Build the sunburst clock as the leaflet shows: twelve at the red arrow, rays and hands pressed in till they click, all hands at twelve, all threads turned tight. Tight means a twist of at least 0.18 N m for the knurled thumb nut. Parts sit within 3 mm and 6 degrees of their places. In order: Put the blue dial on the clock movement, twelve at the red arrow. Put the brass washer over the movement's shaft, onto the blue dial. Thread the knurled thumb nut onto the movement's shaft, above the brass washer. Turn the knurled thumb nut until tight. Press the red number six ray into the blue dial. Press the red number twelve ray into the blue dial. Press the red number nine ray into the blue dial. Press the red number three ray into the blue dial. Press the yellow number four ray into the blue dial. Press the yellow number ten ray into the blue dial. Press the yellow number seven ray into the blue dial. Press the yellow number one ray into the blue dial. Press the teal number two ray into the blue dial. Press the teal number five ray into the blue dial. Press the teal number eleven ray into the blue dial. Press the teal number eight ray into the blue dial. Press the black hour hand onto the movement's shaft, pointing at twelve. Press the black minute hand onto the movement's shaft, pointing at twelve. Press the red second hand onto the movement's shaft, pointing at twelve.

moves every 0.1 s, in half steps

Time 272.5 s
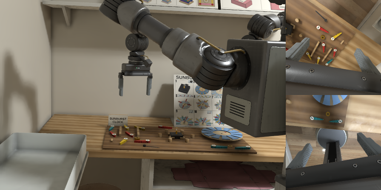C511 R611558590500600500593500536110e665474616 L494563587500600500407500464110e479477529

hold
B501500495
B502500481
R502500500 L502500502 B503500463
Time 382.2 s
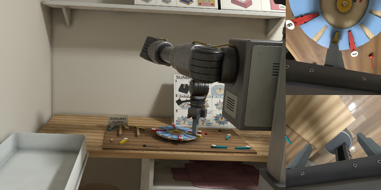C511 R683558602500600500589500455110e737472579 L565610612499600501546499589000e512516598

L498510500
L498502500
L500496498498500500523
L500496498
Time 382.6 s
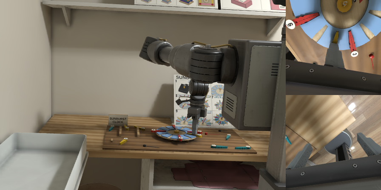C511 R682559603500600500589500455110e737472579 L565610612499600500546501589000e512516598

L500496500
hold
hold
hold
hold
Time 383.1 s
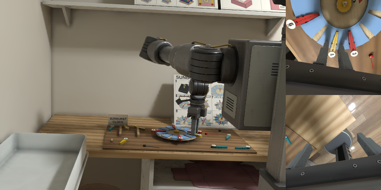C511 R682558603500600500589500455110e737472579 L565609612499600500546501589023e512515598

L500506500
L500510500e502498502
L500510500e504500501
hold
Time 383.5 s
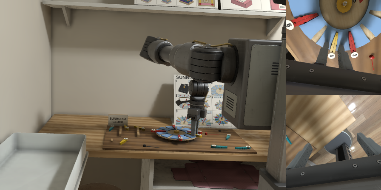C511 R682559603500600500589500455110e737472579 L565611612499600500546501589023e512515598

hold
hold
L500502498500500500484
hold
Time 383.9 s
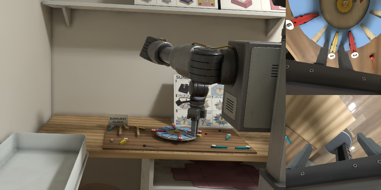C511 R682558603500600500589500455110e737473578 L565611612499600500546500589020e512516598

hold
hold
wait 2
L500496500
L500494500
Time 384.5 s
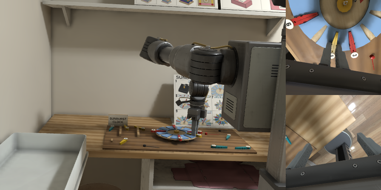C511 R682558603500600500589500455110e737473578 L565611612499600500546500589011e512516598

hold
hold
hold
L500502500500500500511
L500504500
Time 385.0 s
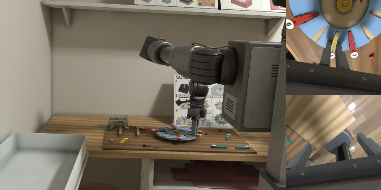C511 R682558603500600500589500455110e737473578 L565611612500600500546500589020e512515598

hold
hold
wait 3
L500482500
L493464503500496500540
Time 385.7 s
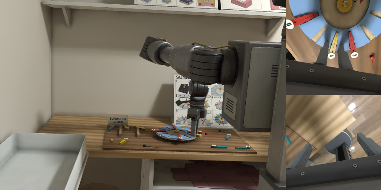C511 R682559603500600500589500455110e737473578 L565610612499600500546500589022e512515598

L459458523500476500540
L423468544500456500540e456462472
L396484559500442500540e447468466
L389494564500436500531e452486469
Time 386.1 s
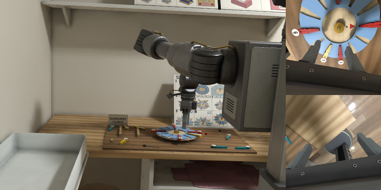C511 R683558603500600500589500455110e737473578 L552603620500600500522500598067e504508593

L387500566500434500500
L387500568502434500500
L388500564502434500500
L386500563500434502500
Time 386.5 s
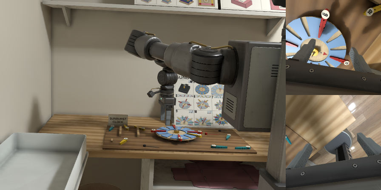C511 R683558603500600500589500455110e737473578 L528603634500600500474500597083e496510588

L387500566500434500500
L391504566502436500500
L405518557502444502500
L425532544500456502500
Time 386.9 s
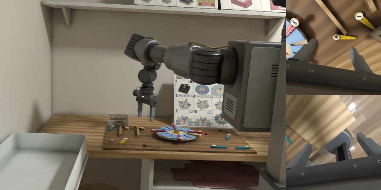C511 R682558603500600500589500455110e737473578 L506605646501600500435501576083e497515589

L459542525500474502500
L484544511
L500530502
L502512500
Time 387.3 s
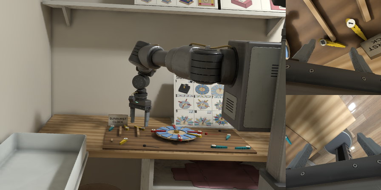C511 R682559603500600500589500455110e737473578 L501612650500600499427501568083e502521592

hold
hold
hold
hold
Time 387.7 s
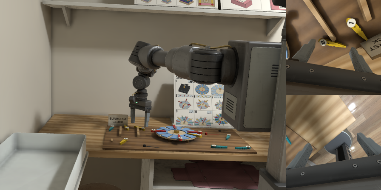C511 R682558603500600500589500455110e737473578 L501613650500600499427500568083e502522592

L500514498
L503528496
L503524496
hold
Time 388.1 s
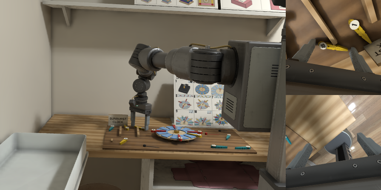C511 R682558603500600500589500455110e737473578 L501617649500600499427500568083e502524592

L500500500502498498500
L500500500502498500481
L500500498500500500500
L500500500
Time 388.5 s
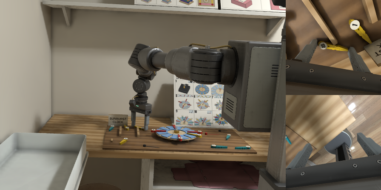C511 R682558603500600500589500455110e737473578 L501617649500600500427500568071e501524592

hold
hold
hold
hold
L500500500500500500490
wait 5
L502480498
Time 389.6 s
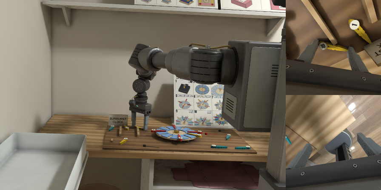C511 R682558603500600500589500455110e737473578 L501616649500600500427500568071e501524592

L505460497500506500500
L514450490500532500500
L521456481500564500500
L528470480500592500500
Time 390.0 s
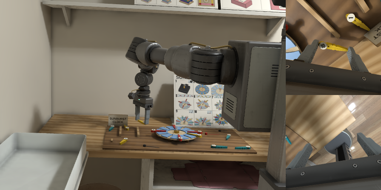C511 R682558603500600500589500455110e737473578 L505607647500600500451499587071e498517590

L530484481500608500500e495460493
L530496479500614500500e495468493
L532498477500616500500e493482493
L533500475500618500500
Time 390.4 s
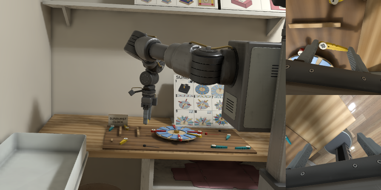C511 R683559603500600500589500455110e737473578 L511606643500600500530500595071e497511588

L535498476498616500500e495492495
L537500476498616500500e495492495
L537500476500616500500e498492498
L535500476500618500500e498492498
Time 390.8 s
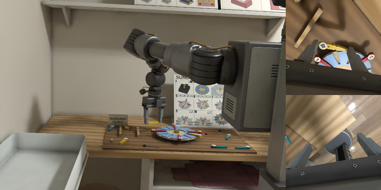C511 R682558603500600500589500455110e737473578 L518606638499600500591500542071e496509587

L532500477500618500500
L530500481498614498500e502494500
L525502482498606498500
L523508486500576500500e498506500
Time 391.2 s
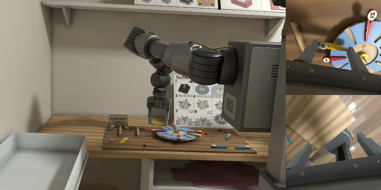C511 R682558603500600500589500455110e737473578 L524607634500600500594500466071e496508587

L518512487500544500500e502506502
L510510492500518500500e502506502
L505504497
hold
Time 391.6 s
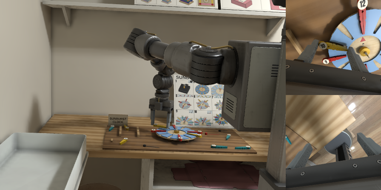C511 R682558603500600500589500455110e737473578 L526608632500600500589500454071e496509588

hold
hold
L498506500
L498512500
L498514500
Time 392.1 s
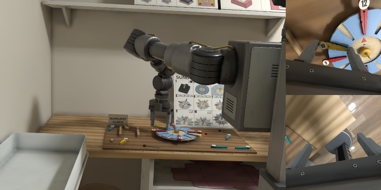C511 R682558603500600500589500455110e737473578 L526610632500600500589500455071e496510588

L500512500
hold
L500502500500500500511
L500502500
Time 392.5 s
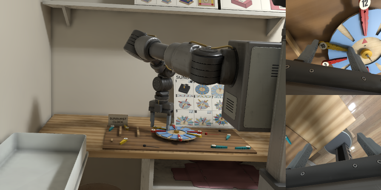C511 R683558603500600500589500455110e737473578 L526611632500600500589500454071e496511588

hold
hold
L500498500
L500494500
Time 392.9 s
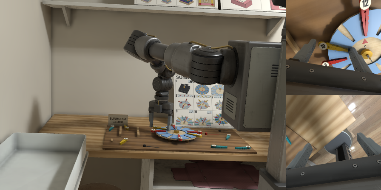C511 R682558603500600500589500455110e737473578 L526611632500600500589500454082e496511588

L500488500
L500486500
L500486500500498500460
L500490500500488500460
